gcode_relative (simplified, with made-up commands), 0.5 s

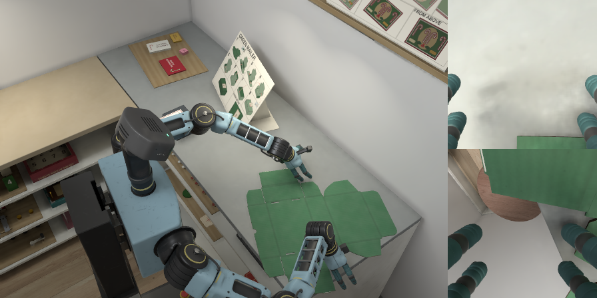R 571 -329 34, 31 -38 -87, 30 91 -29, 64, tips 19 -40 131, 19 39 131, -19 40 131, -19 -40 131. L 715 134 41, 61 6 -79, -29 -91 -29, 102, tips 19 59 131, 19 -59 131, -19 -59 131, -19 58 131. Base. Camera -68 -778 1394, 29 61 -73, 89 -45 -2

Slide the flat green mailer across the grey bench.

T1 G91 G1 X-5.8 Y32.2 Z-0.2 A0.6 B1.3 C5.3 S64.3
T2 G91 G1 X-57.1 Y41.3 Z-0.9 A1.4 B4.7 C7.9 S102.0
